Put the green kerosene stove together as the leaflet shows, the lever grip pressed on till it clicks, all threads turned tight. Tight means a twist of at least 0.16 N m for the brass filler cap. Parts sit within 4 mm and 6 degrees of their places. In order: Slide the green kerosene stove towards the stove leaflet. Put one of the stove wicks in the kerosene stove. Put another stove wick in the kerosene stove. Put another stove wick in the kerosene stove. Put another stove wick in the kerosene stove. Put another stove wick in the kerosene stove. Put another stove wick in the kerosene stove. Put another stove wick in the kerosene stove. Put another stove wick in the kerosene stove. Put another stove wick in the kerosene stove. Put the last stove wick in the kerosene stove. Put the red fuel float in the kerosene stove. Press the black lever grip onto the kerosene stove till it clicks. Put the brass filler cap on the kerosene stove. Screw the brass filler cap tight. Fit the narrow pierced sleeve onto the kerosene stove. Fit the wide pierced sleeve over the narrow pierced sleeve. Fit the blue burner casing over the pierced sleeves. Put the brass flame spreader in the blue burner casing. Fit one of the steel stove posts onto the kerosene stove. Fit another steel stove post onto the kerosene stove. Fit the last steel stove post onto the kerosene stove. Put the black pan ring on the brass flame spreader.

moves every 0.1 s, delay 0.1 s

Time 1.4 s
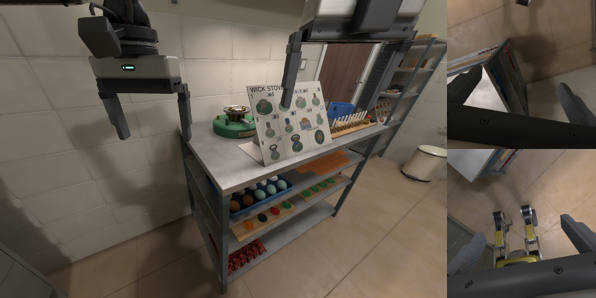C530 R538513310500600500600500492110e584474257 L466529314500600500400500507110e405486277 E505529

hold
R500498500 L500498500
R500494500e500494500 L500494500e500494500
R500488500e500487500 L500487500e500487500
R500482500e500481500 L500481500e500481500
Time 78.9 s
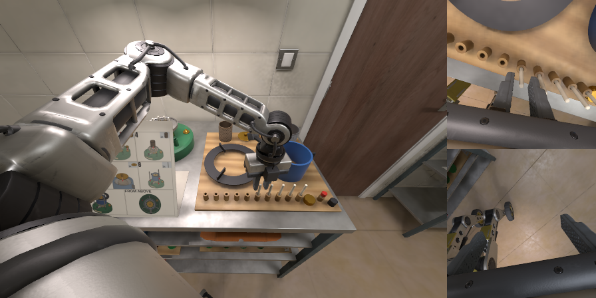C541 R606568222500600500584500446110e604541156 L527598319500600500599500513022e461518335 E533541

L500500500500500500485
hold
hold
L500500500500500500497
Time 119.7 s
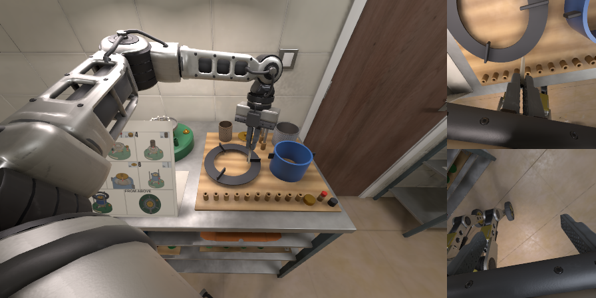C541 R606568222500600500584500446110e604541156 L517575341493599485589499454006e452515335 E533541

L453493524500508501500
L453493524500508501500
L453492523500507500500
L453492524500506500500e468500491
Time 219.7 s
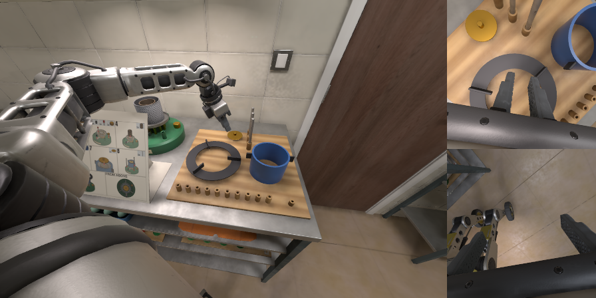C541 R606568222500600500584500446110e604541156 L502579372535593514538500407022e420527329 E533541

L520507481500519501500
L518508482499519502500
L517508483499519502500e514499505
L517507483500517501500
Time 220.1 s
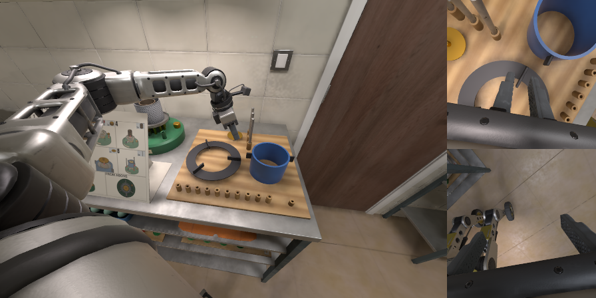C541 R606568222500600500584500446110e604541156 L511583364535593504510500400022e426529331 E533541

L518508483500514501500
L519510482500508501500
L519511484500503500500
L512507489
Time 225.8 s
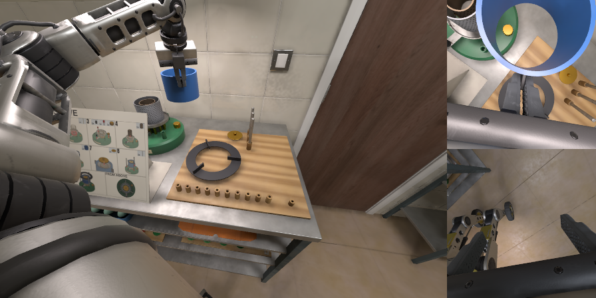C541 R606568222500600500584500446110e604541156 L460543389489594532594500534006e416514324 E533541

L482497508500481500500
L483497507500481501500
L484497507501481501500
L485498507501481500500
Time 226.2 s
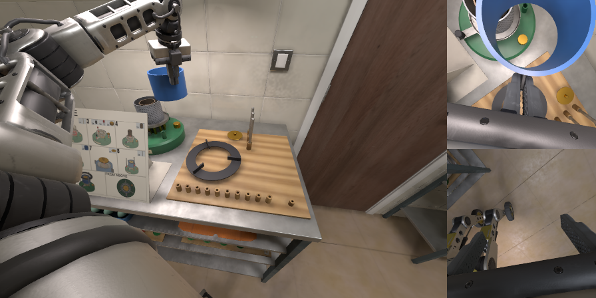C541 R606568222500600500584500446110e604541156 L452542393480594527581500559006e418513325 E533541

L487498506501482500500
L492498504501489501500
hold
hold
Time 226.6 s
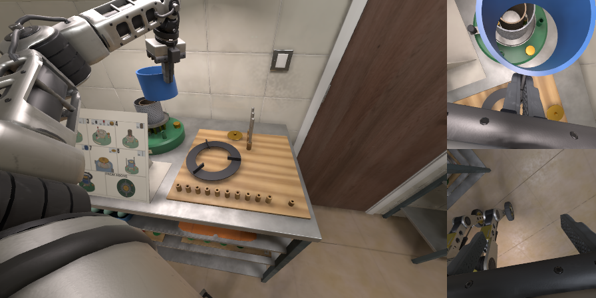C541 R606568222500600500584500446110e604541156 L447542395474594522564499577006e421512327 E533541

L500499499500500501500
hold
hold
L495499503501492501500
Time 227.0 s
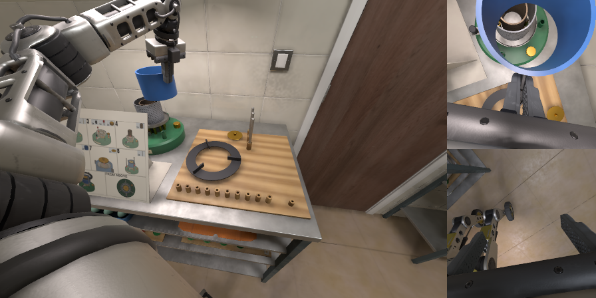C541 R606568222500600500584500446110e604541156 L446542395474594522564500577006e421512327 E533541

L490499505501484501500
L488500505500481500500
L486500505500481500500
L480501509501485501500
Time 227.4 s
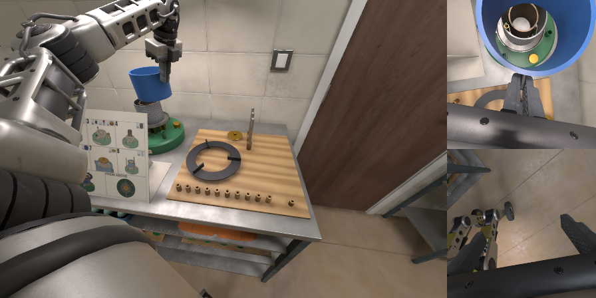C541 R606568222500600500584500446110e604541156 L442542397470594515545500589006e424512328 E533541

L475504513501490501500
L477511513501495501500
L482516510
L490512505
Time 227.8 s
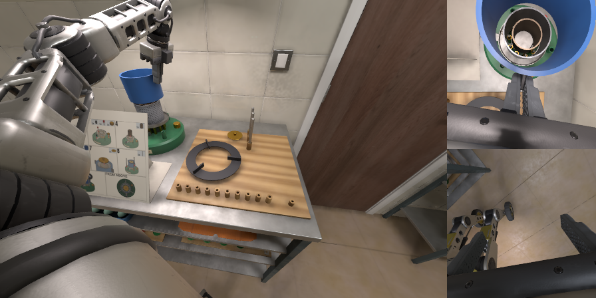C541 R606568222500600500584500446110e604541156 L433545402468594512533500594006e428512329 E533541

hold
hold
hold
hold
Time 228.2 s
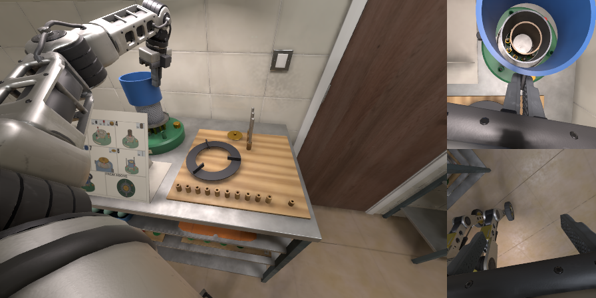C541 R606568222500600500584500446110e604541156 L432548402468594512533499594006e427514330 E533541

hold
L500515500499499501500
L500531500
L499540500
L500538500
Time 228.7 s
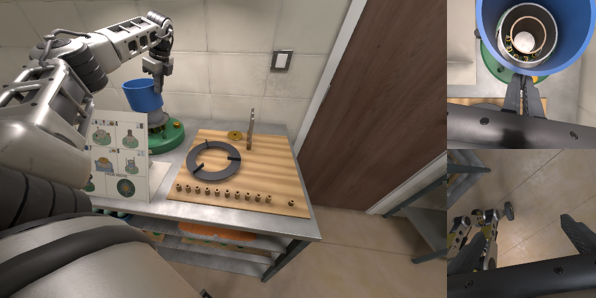C541 R606568222500600500584500446110e604541156 L431556402467594511532501595006e426516330 E533541

L500533499
L500527499e497505501
L500518500e499504501
L501509500e500503501
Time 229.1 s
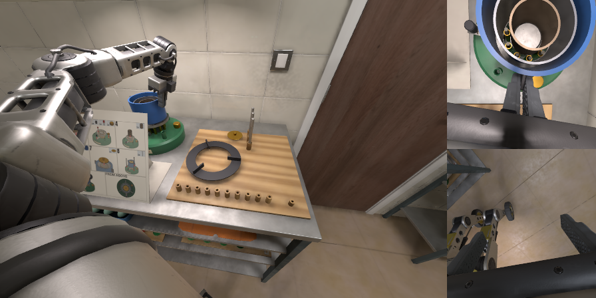C541 R606568222500600500584500446110e604541156 L431570402467594510532501595006e423522329 E533541

L500504500e500500500
L500500500e500499500
hold
hold
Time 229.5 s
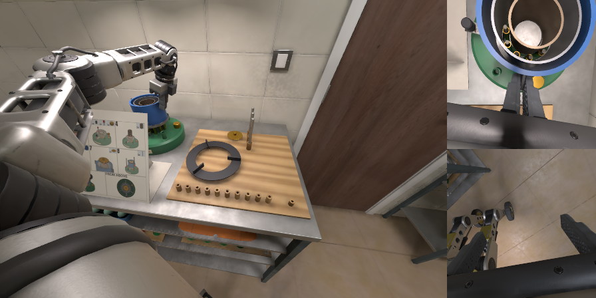C541 R606568222500600500584500446110e604541156 L432572403467594511532500595006e423522329 E533541

L500500500500499500514
hold
hold
hold
L500498500
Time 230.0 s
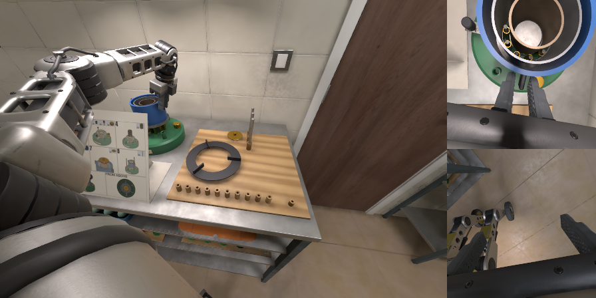C541 R606568222500600500584500446110e604541156 L432572403467594511532500595020e423522330 E533541

L500488499
L501478500
L508472501500502500500
L517473501500504500500
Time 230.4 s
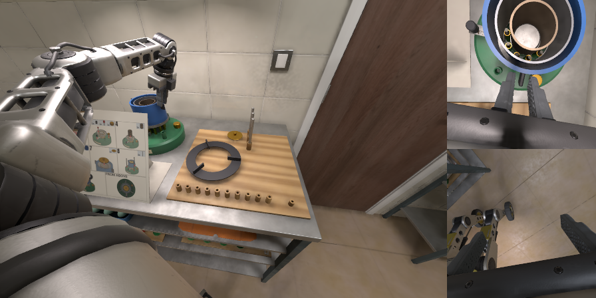C541 R606568222500600500584500446110e604541156 L432566403467594511532500595020e423521330 E533541

L522486502500509501500
L524502503501515502500
L526513504501518502500
L530517504501519502510
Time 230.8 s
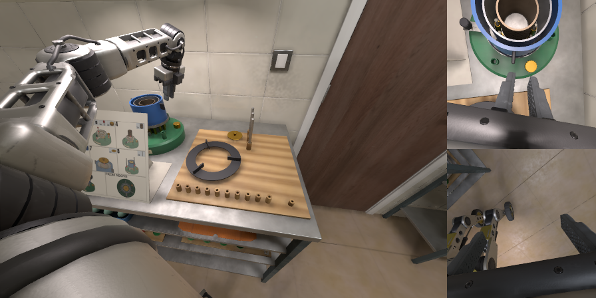C541 R606568222500600500584500446110e604541156 L441562404468593517547500588020e426518330 E533541

L533519504501519502500
L534519504502518501500
L532519504502518501500
L529518504502519501500
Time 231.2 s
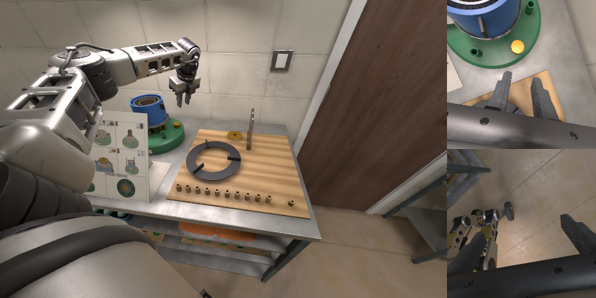C541 R606568222500600500584500446110e604541156 L455570405471592527569500572030e429521332 E533541

L527516503502519501500
L528516503502518501500
L534519503501516501500
L540524504501514501500
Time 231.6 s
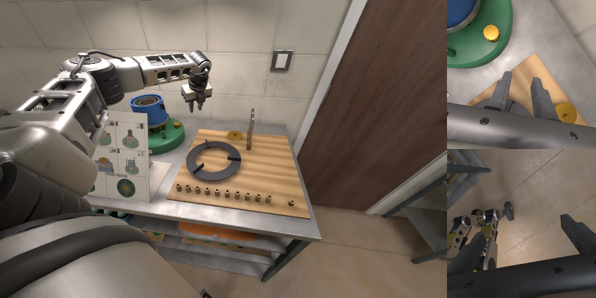C541 R606568222500600500584500446110e604541156 L468577407478591536586500551030e431524333 E533541

L541524504502515500500
L538523503502517500500
L534520503502518500500
L532518503503518501500
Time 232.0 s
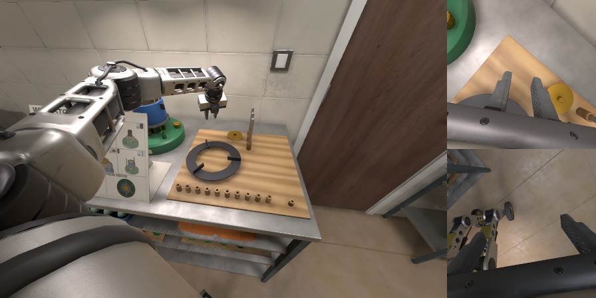C541 R606568222500600500584500446110e604541156 L484587408487590542596500530030e439528335 E533541

L530517503503518500500e512506503
L529517502502519500500e510504501
L526515502502519500500e508506500
L525514502502518500500
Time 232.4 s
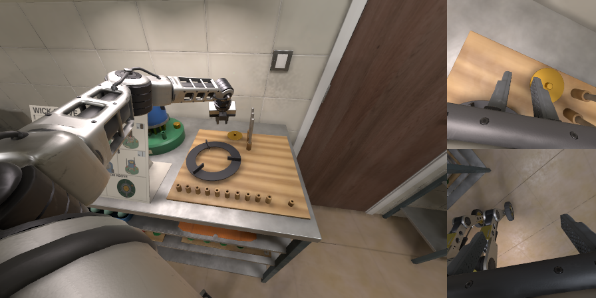C541 R606568222500600500584500446110e604541156 L497595409499588548600500502030e445531336 E533541

L526515502502515499500
L527517502502511499500
L526518501501506500500
L522517501
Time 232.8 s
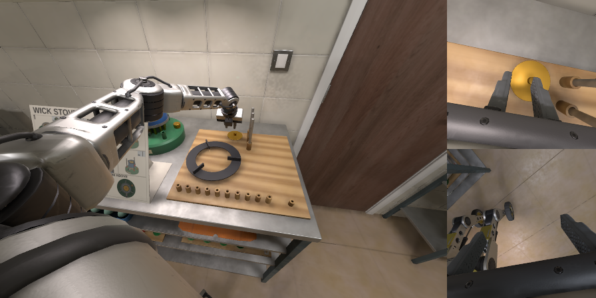C541 R606568222500600500584500446110e604541156 L508602410509587549599500483030e451535336 E533541

L513510501
hold
L500499500
hold
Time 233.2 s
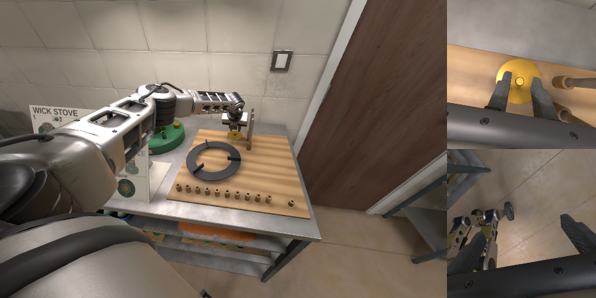C541 R606568222500600500584500446110e604541156 L513605410509587549598500482030e457538336 E533541

L500501500
L499507500
L499513500500500499500
L500515500
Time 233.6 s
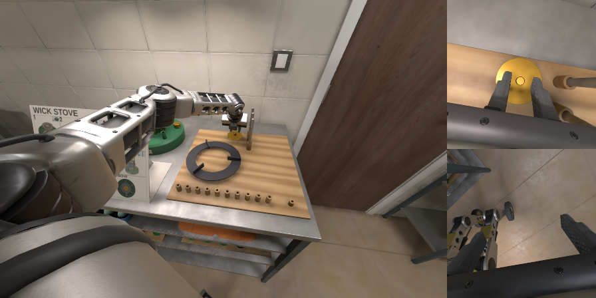C541 R606568222500600500584500446110e604541156 L513607410509587549598500482030e457539336 E533541

L500513500
L501507500
hold
hold
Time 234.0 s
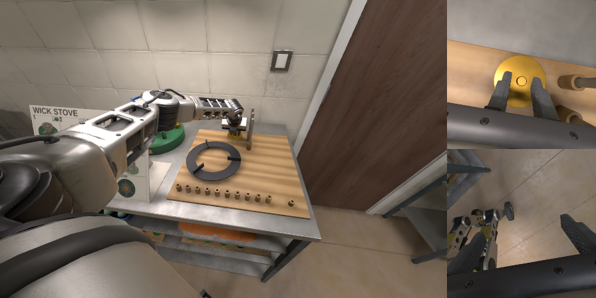C541 R606568222500600500584500446110e604541156 L513611410510587549598499482030e458541335 E533541

L499500500500500500479
hold
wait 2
L500498500
L499488500500500500495
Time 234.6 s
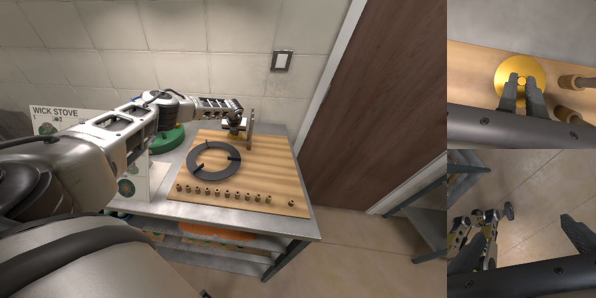C541 R606568222500600500584500446110e604541156 L513611410510587549598499482013e458541335 E533541

L496475500500500500504
L489463500
L480458500500499500500
L473460500500496500500
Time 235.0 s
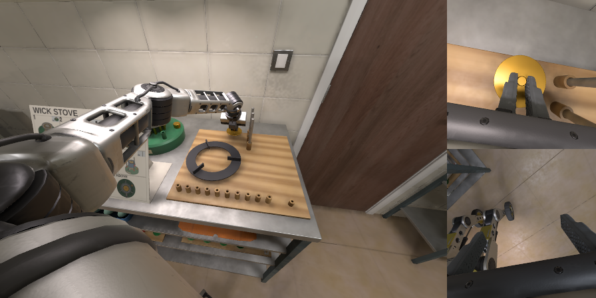C541 R606568222500600500584500446110e604541156 L510602410509586549598500482013e454536336 E533541

L468465500499491500500
L466469500499486500500
L464472501500483500500
L460474501500481501500
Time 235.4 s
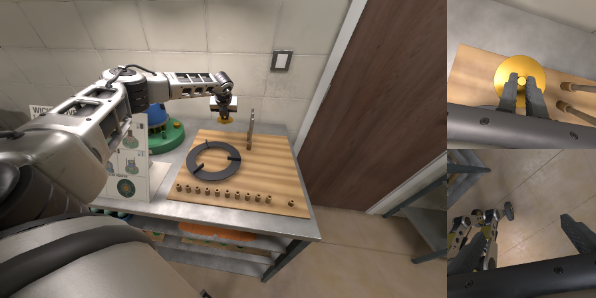C541 R606568222500600500584500446110e604541156 L498586410504587550600499494013e442529336 E533541

L455474500500481501500
L453474500500481500500e479486494
L451475500500482500500
L450475500500482500500
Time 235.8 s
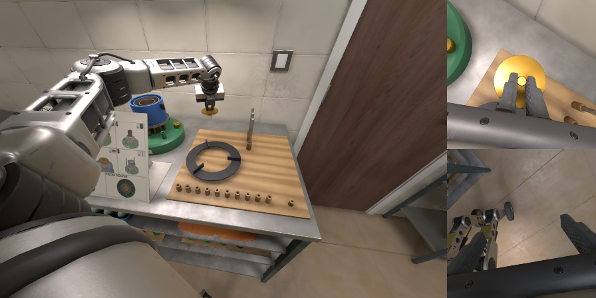C541 R606568222500600500584500446110e604541156 L479575411490587549598499522013e433523333 E533541

L450476500500482500500
L450476499500482500500
L450476499499482501500
L450476499499482501500
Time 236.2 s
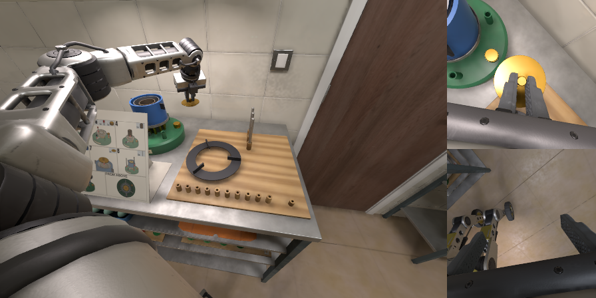C541 R606568222500600500584500446110e604541156 L458565410477587544588499547013e425520330 E533541

L451477499500482500500
L454480499500481500500
L457484499500481501500
L462487499500481501500
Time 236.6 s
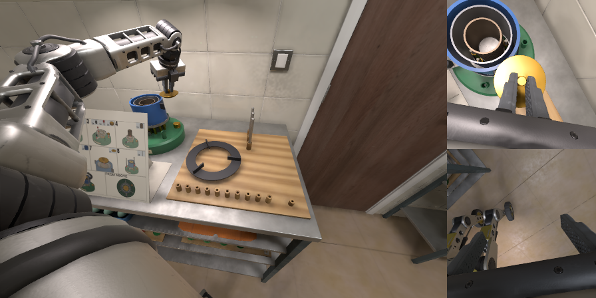C541 R606568222500600500584500446110e604541156 L437555410466587536572500569013e420518328 E533541

L464492498500482501500
L463499498500487500500
L462506499500492500500
L472516500500496500500
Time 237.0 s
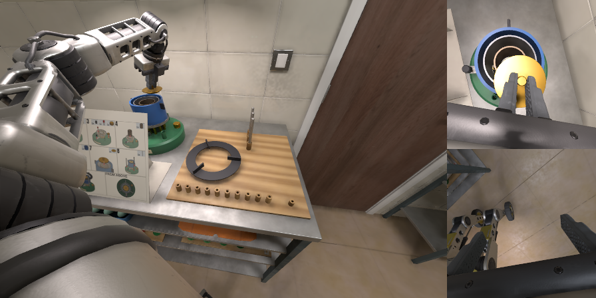C541 R606568222500600500584500446110e604541156 L421552409458587526553500585013e420517328 E533541

L485521500
L495515500
L499505500
hold
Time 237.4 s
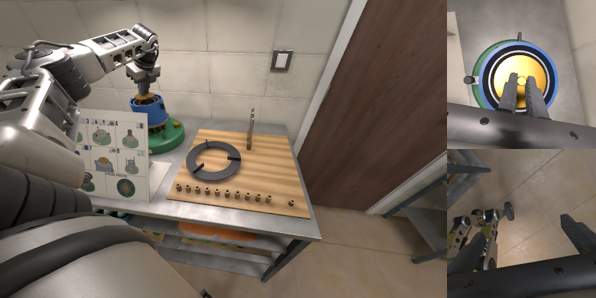C541 R606568222500600500584500446110e604541156 L412558409457587525550500586013e417520326 E533541

hold
hold
hold
L500507500501500501500
L500513501
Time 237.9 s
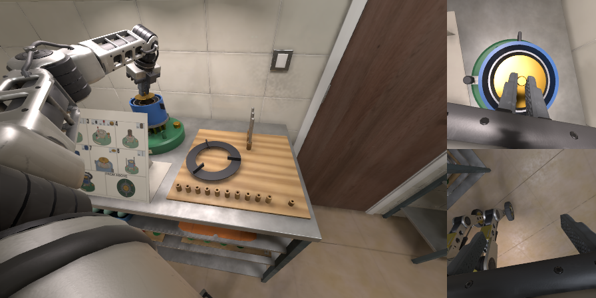C541 R606568222500600500584500446110e604541156 L413559409457587525550500586013e417520326 E533541

L500513501
L500508500
L500506500
L500505500
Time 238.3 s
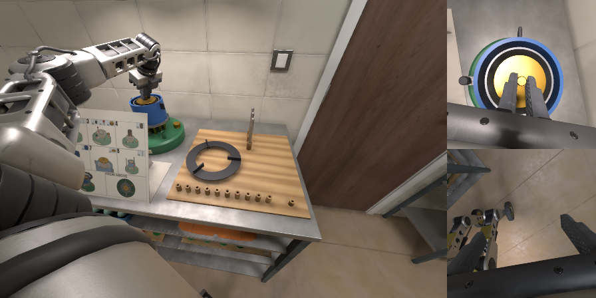C541 R606568222500600500584500446110e604541156 L413564409456586525550500586013e416522326 E533541

L500503500
hold
hold
L500500500500501500515
hold
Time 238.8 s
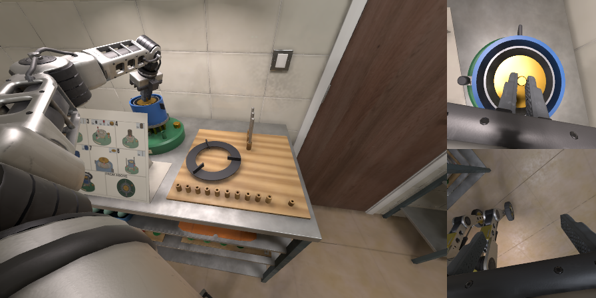C541 R606568222500600500584500446110e604541156 L413565409456586526550500586013e416522326 E533541

L500500500500500500500
hold
L501494500e502494501
L501483500
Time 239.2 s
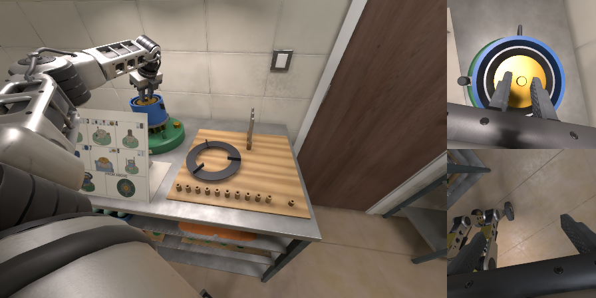C541 R606568222500600500584500446110e604541156 L413565409457586526551500586028e416522326 E533541

L508476500500502500500
L522478500501505501500
L535485501501509502500
L544494502501514502500
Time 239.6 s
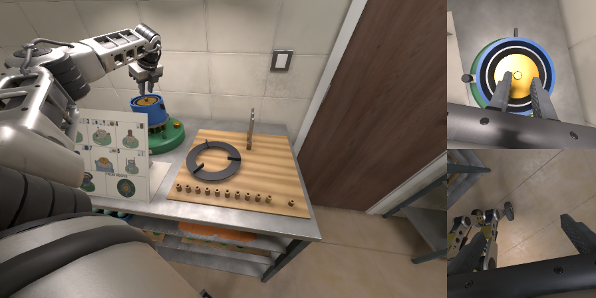C541 R606568222500600500584500446110e604541156 L417557409457586528554500584028e417519326 E533541

L549501502501517501500
L552506502501517501500
L553507502502517502500
L553507502502517502500
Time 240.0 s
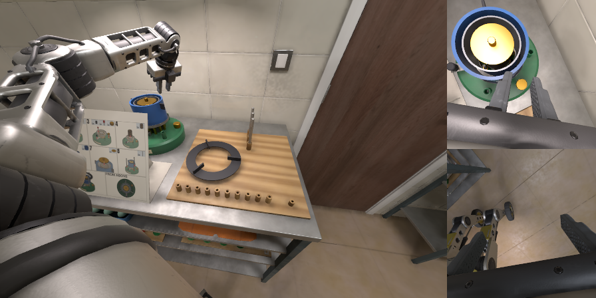C541 R606568222500600500584500446110e604541156 L437556410462584538571500570028e420518328 E533541

L551507502502517501500
L550507501502518501500
L549506501502517501500e515497505
L550506501501514500500
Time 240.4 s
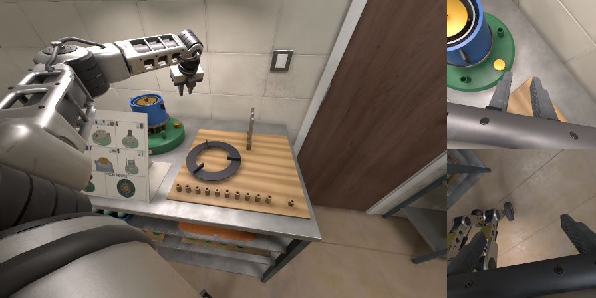C541 R606568222500600500584500446110e604541156 L459559411471582549587500550028e426519330 E533541

L552506501501513500500
L553508501502512500500
L552507501502513500500
L553507501502514500500
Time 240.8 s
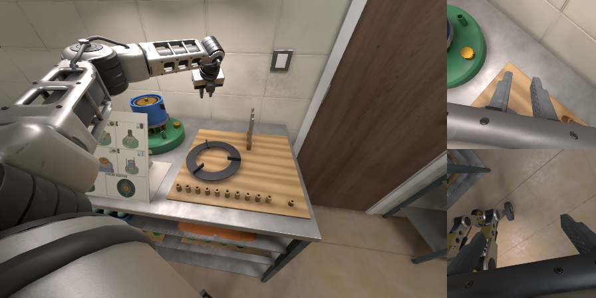C541 R606568222500600500584500446110e604541156 L481562411481581556595500532028e436518334 E533541

L553506501502516500500
L553507501503518500500
L549506501503518500500
L545506500503518500500
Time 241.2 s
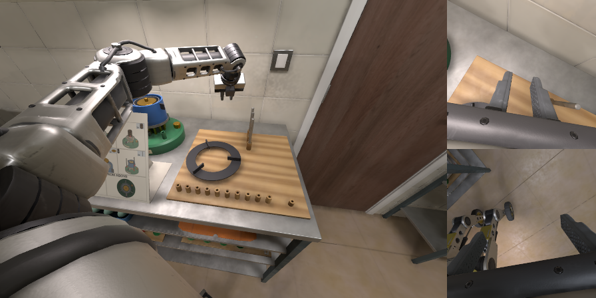C541 R606568222500600500584500446110e604541156 L504565412495579561600500509028e448520335 E533541

L542506500502516500500
L541507500502513500500
L537507500501509500500
L531507499
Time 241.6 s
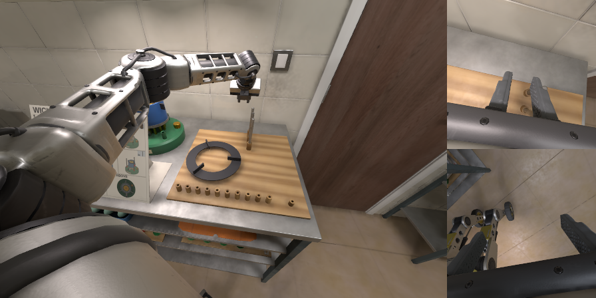C541 R606568222500600500584500446110e604541156 L522568412509577563599500486028e458523336 E533541

L521505500
L510503500
hold
hold
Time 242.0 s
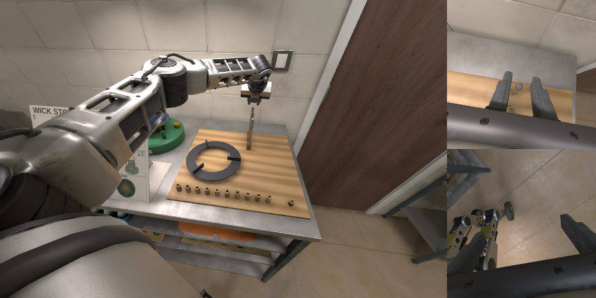C541 R606568222500600500584500446110e604541156 L532570412511577563598500482028e467525335 E533541

hold
L500510500501501499500
L500520500
L499524500e499506500
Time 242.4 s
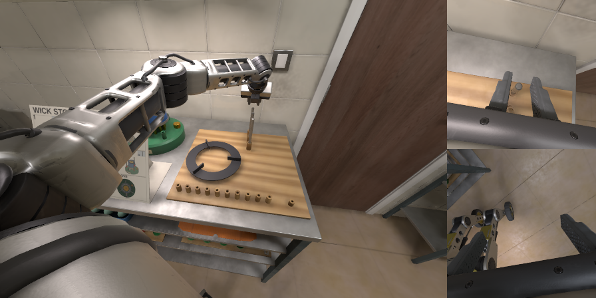C541 R606568222500600500584500446110e604541156 L532571412512576563598500482028e467525335 E533541

L500521500e502506500
L501512500
hold
L500499500
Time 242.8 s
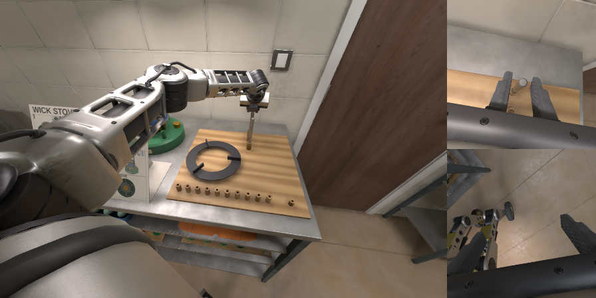C541 R606568222500600500584500446110e604541156 L532580412512576563598500481028e467528335 E533541

L500500499500500500479
hold
hold
hold
